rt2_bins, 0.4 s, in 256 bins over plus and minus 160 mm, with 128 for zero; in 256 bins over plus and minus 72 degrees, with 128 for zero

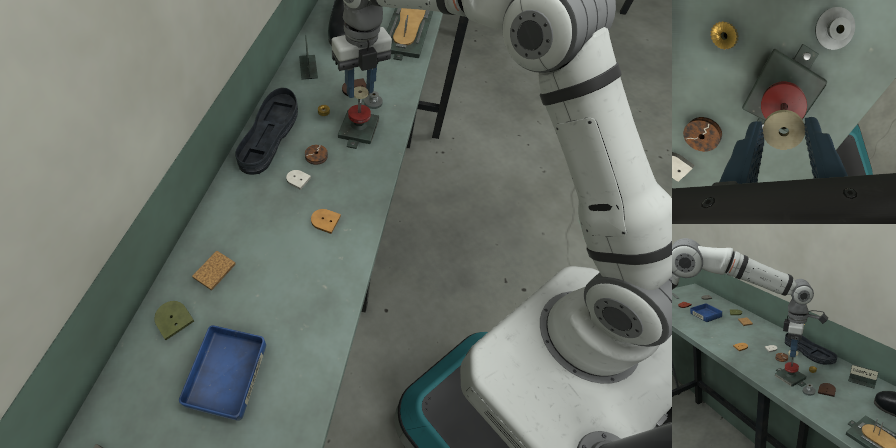R 700 0 118, -1 0 -100, -31 -95 1, 35. Camera 105 509 736, 46 -33 -82, -60 -80 -1

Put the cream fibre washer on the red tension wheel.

0 127 127 121 128 128 128 183
